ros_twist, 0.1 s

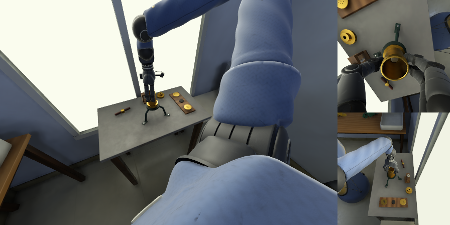R 580 -424 169, 0 0 -100, -69 73 1, 48, tips 0 -35 176, 15 35 177, -15 36 177. Base. Camera 109 -67 607, 47 -52 -71, -74 -67 0

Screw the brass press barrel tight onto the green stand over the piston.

twist: {linear: {x: -0.006, y: -0.002, z: 0.001}, angular: {x: -0.04, y: 0.07, z: -1.82}}
gripper: {position: 0.033}
thumb: {thumb_x: 0.000, thumb_y: 0.000, thumb_z: 0.000}
index: {index_x: 0.000, index_y: 0.000, index_z: 0.000}
middle: {middle_x: 0.000, middle_y: 0.000, middle_z: 0.000}
cmd_vel: {linear: {x: 0.000, y: 0.000}, angular: {z: 0.00}}
